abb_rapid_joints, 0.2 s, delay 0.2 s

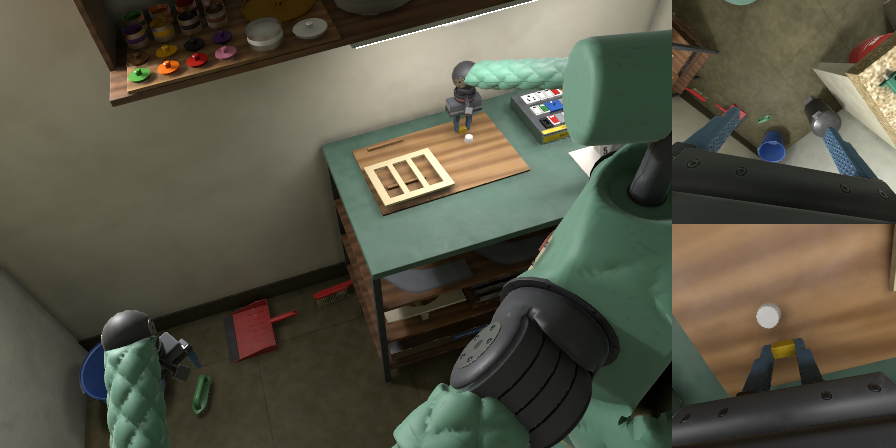R joints 36 64 -52 72 73 -71 40, 722 -728 857, 1 0 -100, 60 80 0, 29. L joints 28 68 -30 113 72 -97 32, 649 499 1094, 0 0 -100, 0 100 0, 110. Torso joints 886. Base. Camera 16 539 2076, 49 -43 -76, -76 -64 -12
T_ROB_R: MoveAbsJ [35.5,64.3,-51.7,72.3,73.3,-71.1,40.2], vmax, fine, tool0;
T_ROB_R: g_MoveTo 28.7;
T_ROB_L: MoveAbsJ [28.0,68.0,-30.2,112.8,71.8,-96.8,32.4], vmax, fine, tool0;
T_ROB_L: g_MoveTo 110.0;
Set_torso [886.3];
Set_base [0.0,0.0,0.0];

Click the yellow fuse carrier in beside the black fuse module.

T_ROB_R: MoveAbsJ [34.4,70.1,-48.9,78.9,75.9,-73.9,51.4], vmax, fine, tool0;
T_ROB_R: g_MoveTo 0.1;
T_ROB_L: MoveAbsJ [28.0,68.0,-30.1,112.9,71.9,-96.8,32.4], vmax, fine, tool0;
Set_base [0.0,-0.1,0.0];
